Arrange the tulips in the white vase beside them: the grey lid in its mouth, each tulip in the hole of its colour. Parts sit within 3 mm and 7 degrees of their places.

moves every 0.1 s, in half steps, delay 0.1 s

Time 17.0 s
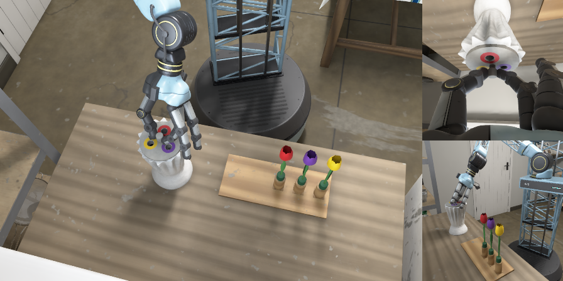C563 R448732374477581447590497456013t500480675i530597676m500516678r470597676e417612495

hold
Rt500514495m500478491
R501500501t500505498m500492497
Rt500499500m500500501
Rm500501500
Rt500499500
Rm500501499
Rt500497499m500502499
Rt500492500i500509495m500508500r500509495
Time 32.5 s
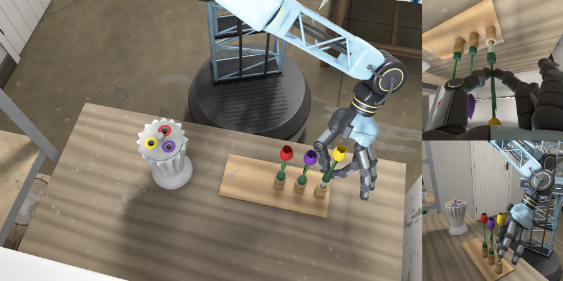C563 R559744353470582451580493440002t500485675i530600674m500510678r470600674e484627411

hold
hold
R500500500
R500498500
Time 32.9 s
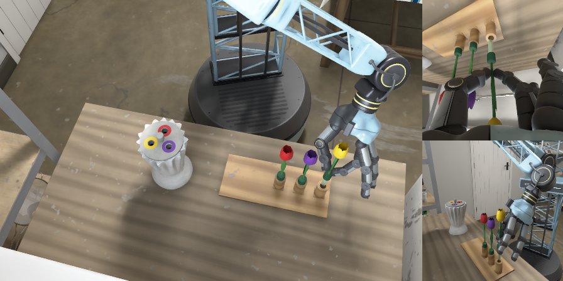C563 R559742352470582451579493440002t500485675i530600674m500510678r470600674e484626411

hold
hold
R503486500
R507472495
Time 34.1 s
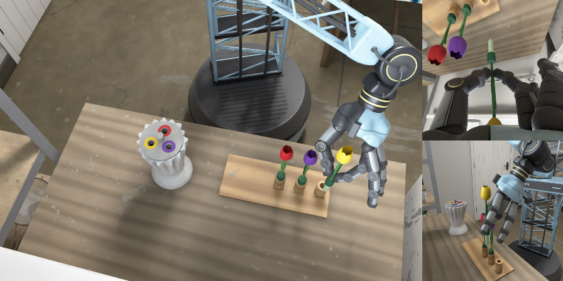C563 R549716337470582451580494440002t500485675i530600674m500510678r470600674e476614421

R397450473e433474553
R394454479e435476557
R393458486e435476560
R389462491499500501500e436478561
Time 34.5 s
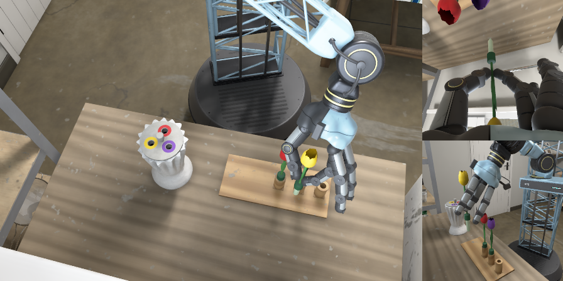C563 R528706332470582451580494440002t500485675i530600674m500510678r470600674e463609432

R387464497e436480564
R387468502e436484567
R386470509e438484571
R387472514e441484573
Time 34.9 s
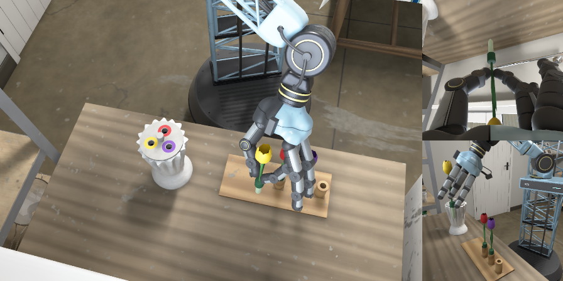C563 R505700333470582451580494441002t500485675i530600674m500510678r470600674e450606446

R386478521500500500500e442488575
R388484525500498500500e445490577
R387488532e446492580
R388490539e450494582
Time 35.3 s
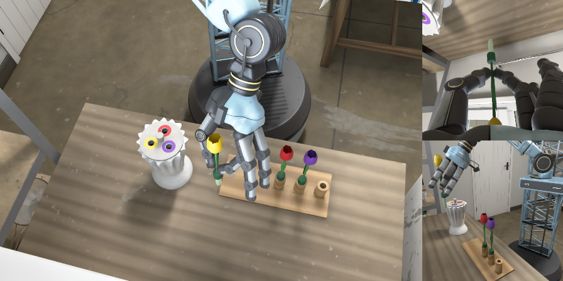C563 R482696338471582450581493442002t500485675i530600674m500510678r470600674e438604462

R395496547e453494584
R396502554e456496587
R401508561e459498590
R407514569501500501500e462500592
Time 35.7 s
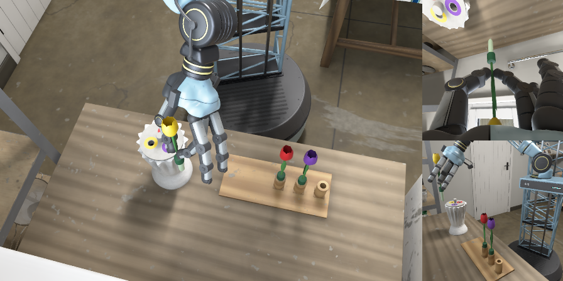C563 R461696349471582450581493442002t500485675i530600674m500510678r470600674e429603480

R416522577e466502594
R426528581e469504591
R440536581500500500500
R454538571
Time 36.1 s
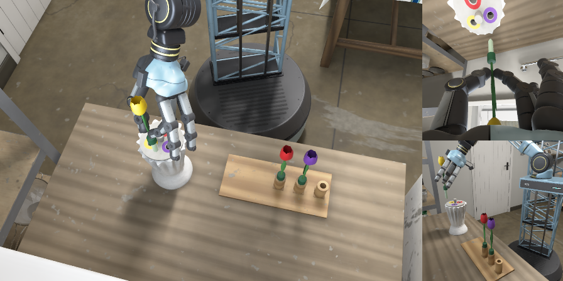C563 R445701365471582450581494442002t500485675i530600674m500510678r470600674e423603498

R473532551
R486522528e490508523
R496512510
hold
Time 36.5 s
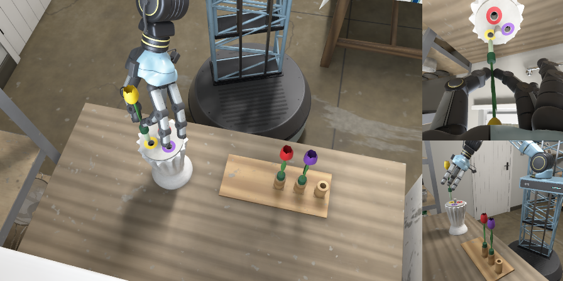C563 R442707372471582450581494442002t500485675i530600674m500510678r470600674e421605505

hold
hold
hold
R503506500
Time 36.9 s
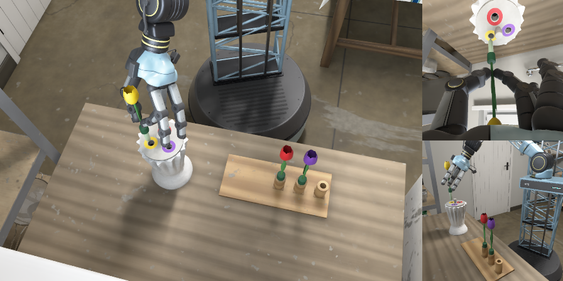C563 R442707372471582450581494442002t500485675i530600674m500510678r470600674e421605504

R504514501
R503522500
R500528500
R500538500e484524488
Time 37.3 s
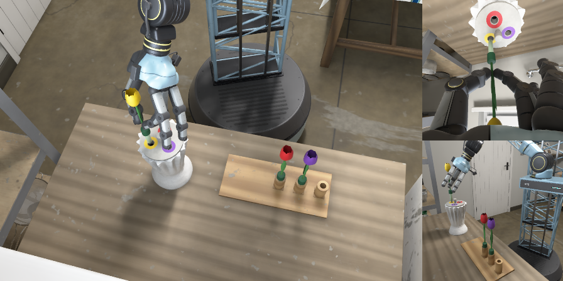C563 R442711372471582450581494442002t500485675i530600674m500510678r470600674e420606503

R501546501
R500550500
R500546500
R503536500
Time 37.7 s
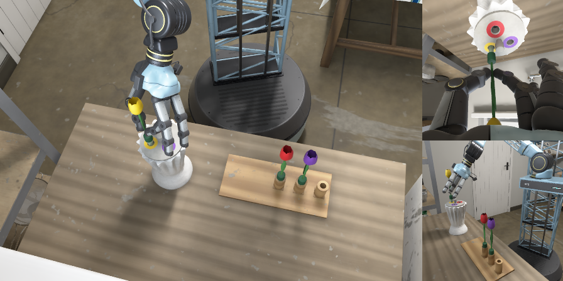C563 R442720372471582450581494442002t500485675i530600674m500510678r470600674e417612499

R500524500e486520495
Re490514499
R499502501
hold
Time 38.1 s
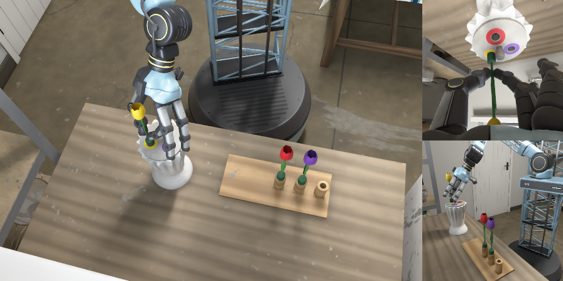C563 R442723372471582450581494442002t500485675i530600674m500510678r470600674e415614498

hold
R500500500
hold
hold
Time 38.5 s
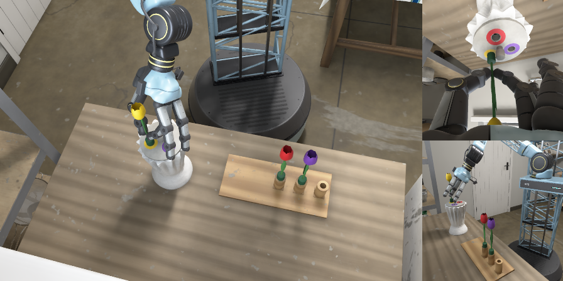C563 R442723372471582450581494442002t500485675i530600674m500510678r470600674e415614498

Rt500502499m500497499
Rt500499500m500499500
R500500500m500501500
Rt500499500
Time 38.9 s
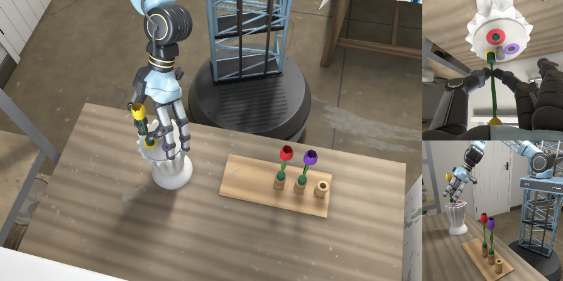C563 R442723372471582450581494442004t500484675i530600674m500511678r470600674e415614498

Rt500499500m500501500
Rt500499500m500501500
Rt500495500i500502499m500505500r500502499
Rt500493500i500513492m500508500r500513492
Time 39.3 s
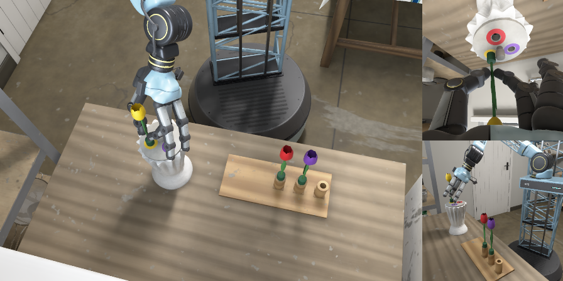C563 R442723372471582450581494442007t500483676i530600674m500513678r470600674e415614498

Rt500494500i500516490r500516490
Rt500497500i500516489m500505500r500516489
Ri500512491r500512491
Ri500509493r500509493
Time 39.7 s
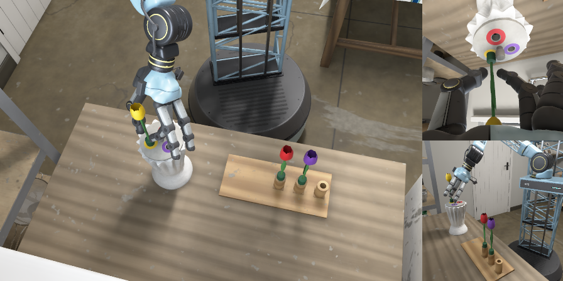C563 R442723372471582450581494442019t500477676i530617663m500520678r470617663e415614498

Ri500506495m500501500r500506495
Ri500505497r500505497
hold
hold
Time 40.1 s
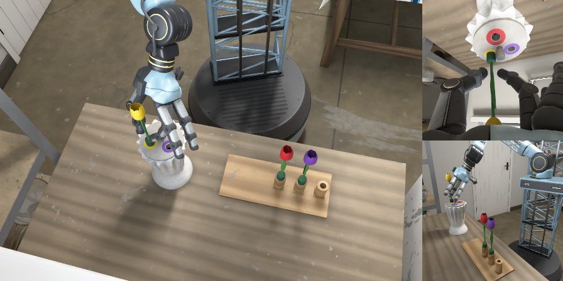C563 R442723372471582450581494442020t500477676i530624657m500520678r470624657e415614498

hold
hold
hold
R508498510
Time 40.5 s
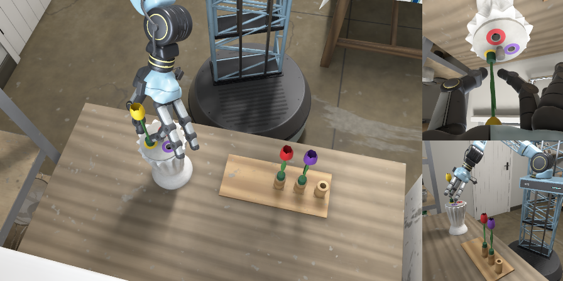C563 R442723372471582450581494442020t500477676i530624657m500521678r470624657e415614498

R518496522
R540488534
R561478540
R584470539501502499500e525464499
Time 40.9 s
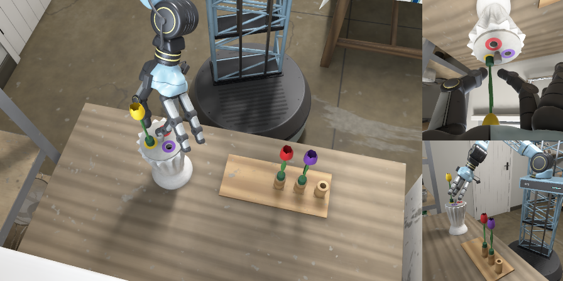C563 R449721378471582450581494442020t500477676i530624657m500521678r470624657e418610500

R598468535501504499500e528466485
R606472529e534464469
R609476526500504500500e539462457
R610480522500504500500e541466446
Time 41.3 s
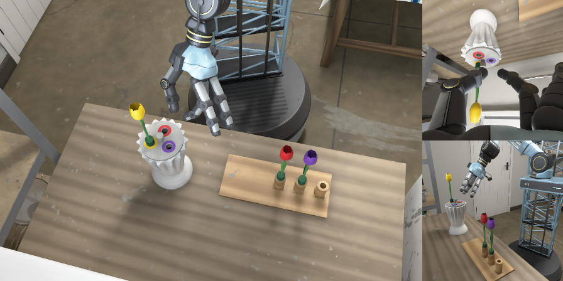C563 R470715385470582451580493440020t500477676i530624657m500521678r470624657e424603495

R610484519501504499500e544470437
R613490516501504499500e549474426
R614496515501506499500e553478416
R612504511e554490406
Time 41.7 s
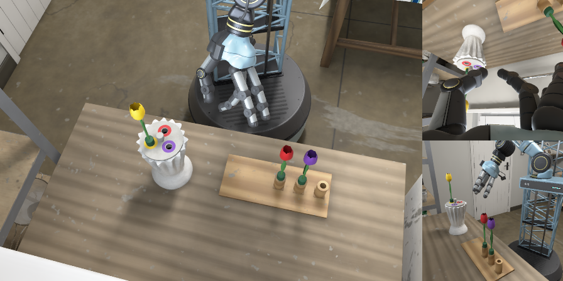C563 R492713388468582452577493437020t500477676i530624657m500521678r470624657e434597480

R608508507500504500500t500501500m500499500e541514396
R602512504500504500500m500497499e533536390
R599516501501504499500t500504499i500494505m500493498r500494505e545534392
R595520497501504499500t500501500i500501500m500499500r500501500e563522398
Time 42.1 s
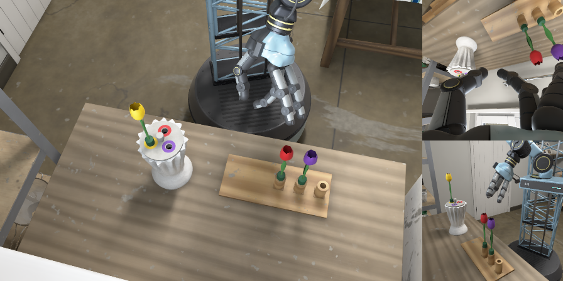C563 R513715389467582453575493435017t500478675i530624658m500518677r470624658e443601459

R593524496500504500500t500503499i500497502m500496499r500497502e573514402
R590528493500504500500t500499500i500503497m500503501r500503497e578518406
R589530489500504500500t500499501i500502498r500502498e578524409
R587534488501504499500t500499501i500503498e577532413
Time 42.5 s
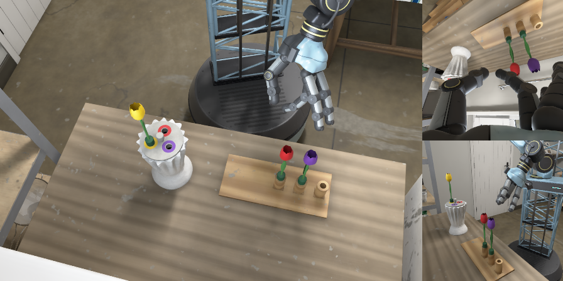C563 R531720388465582454573493432015t500479675i530623658m500518677r470623658e458605439

R587540482501504499500e580540413
R587546476501504499500e585548416
R585556466500504500500e583558416
R579564458500504500500e579564423
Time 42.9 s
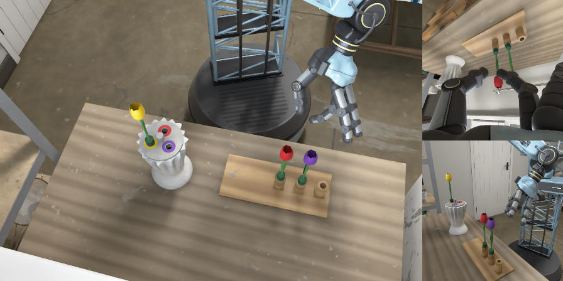C563 R549730383464582456571494430017t500479676i530625657m500519678r470624657e475614422

R557570449e562566435
R536572440499502499500e540566447
R506566437499502499500e514558464
R483560438499502499500e493548478
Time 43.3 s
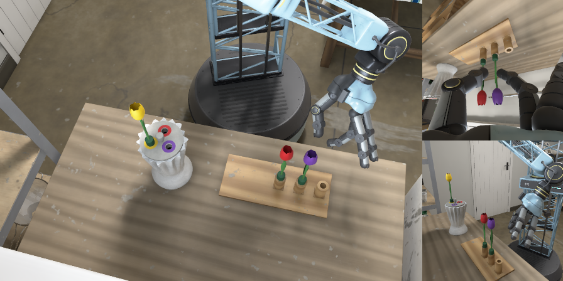C563 R557744371462582457569494428017t500479676i530625657m500519678r470624657e485627410

R474544452e483534489
R473528467
R482512484
hold
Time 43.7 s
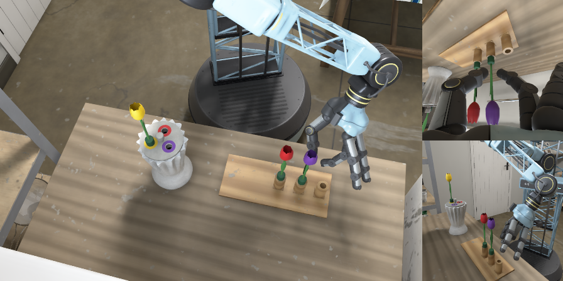C563 R553751364462582457569494428017t500479676i530625657m500519678r470624657e483632408

hold
hold
hold
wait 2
R494504495
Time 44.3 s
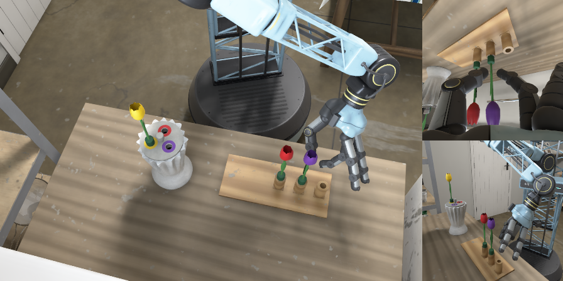C563 R553751364463582456569493428017t500479676i530625657m500519678r470624657e482632409

R488510489
R478518480
R472524474
R470524473e479520500
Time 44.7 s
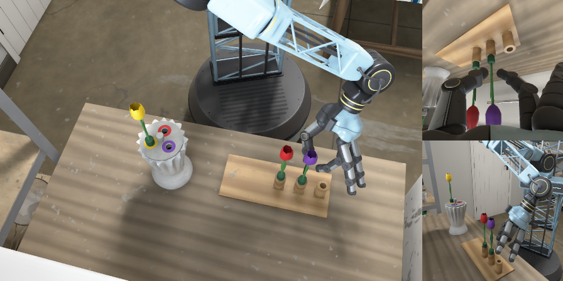C563 R549754360462582457569493428017t500479676i530625657m500519678r470624657e480634408

R473522476t500502500m500499500
R479516481t500505500m500496500
R485508487500500500500t500505500
R493504493t500505500m500496500
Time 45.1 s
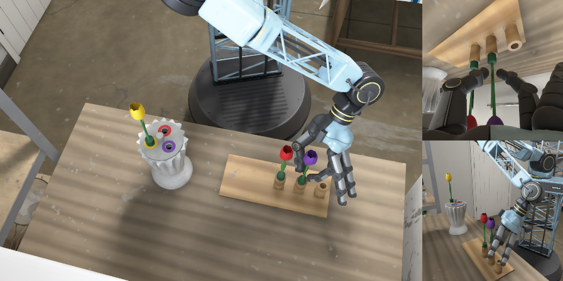C563 R545758356462582457569493428011t500482676i530625657m500516678r470624657e477637409

Rt500505500m500496500
Rt500505500m500496500
Rt500505500m500496500
Rt500501500m500499500
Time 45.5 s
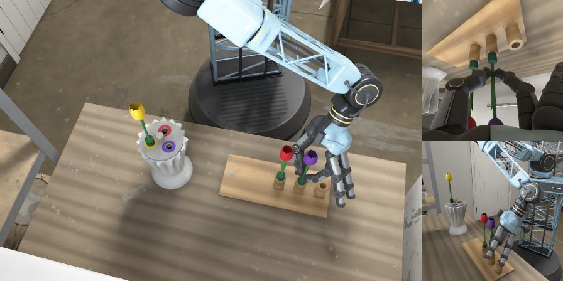C563 R544758356462582457569493428004t500486676i530625657m500513678r470624657e477637409

Rt500503499i500499501m500495498r500498502
Rt500504497i500494505m500492496r500495504
Ri500491507r500493506
Rt500505498i500492507m500492497r500492506
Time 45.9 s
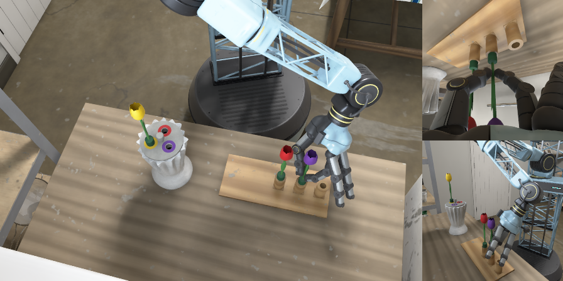C563 R544758356462582457569493428002t500487676i530620661m500512677r470620660e477637409

Ri500492506r500492506
Ri500492506r500492506
Ri500494504r500492505
Rr500492505
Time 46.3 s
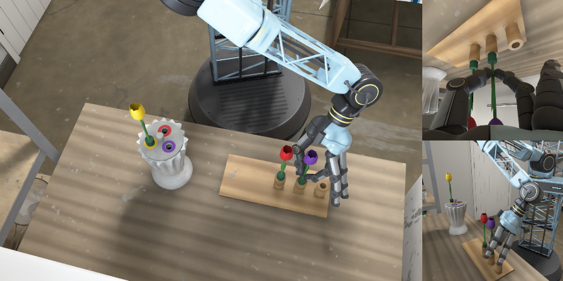C563 R544758356462582457569493428002t500487676i530607671m500512678r470611667e477637409

R500492500r500492505
R500478500
R500456500r500495503e492472515
R500434500r500495503e490460523
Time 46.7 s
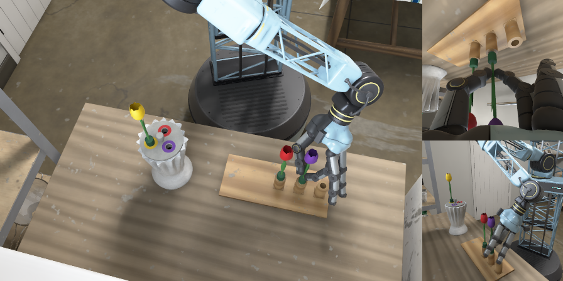C563 R544754356462582457569493428002t500487676i530605672m500512678r470604672e477634410

R499432501e491458524
R500444500e495464520
R500466500
hold
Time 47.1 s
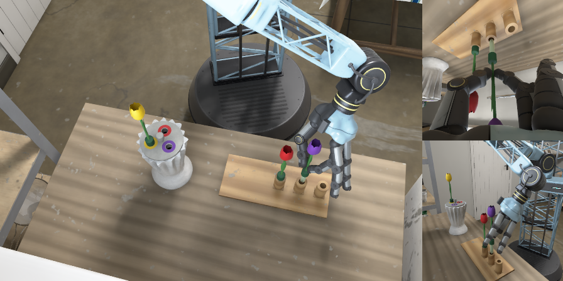C563 R544742356463582457569493428002t500487676i530605672m500512678r470600674e475626414

R500496500
hold
hold
hold
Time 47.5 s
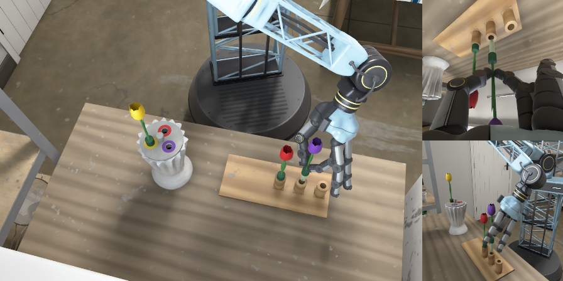C563 R544742356462582457569493428002t500487676i530605672m500512678r470600674e475626414

R503488497
R507472490
R509446478e502476513
R504426469e497468519
R481414464e484460532
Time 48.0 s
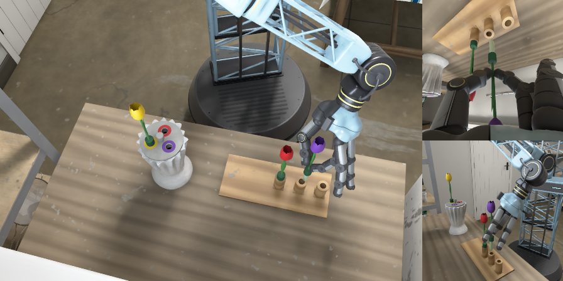C563 R546735353462582457569493428002t500487676i530605672m500512678r470600674e475622417

R457412467500502500500e469454542
R431418475e453454554
R413426485e442454563
R399440497e434460569
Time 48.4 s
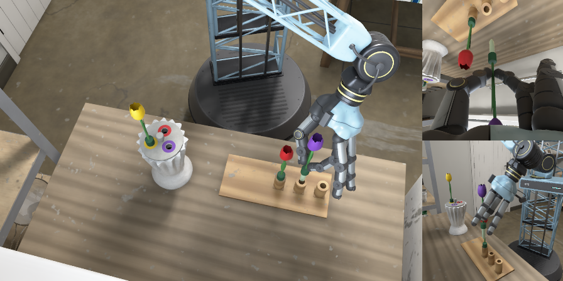C563 R536718347462582457568494427002t500487676i530605672m500512678r470600674e467612427

R394450506499502501500e433464574
R392460512e434470575
R389468518e436472579
R388474525500502500500e436474582
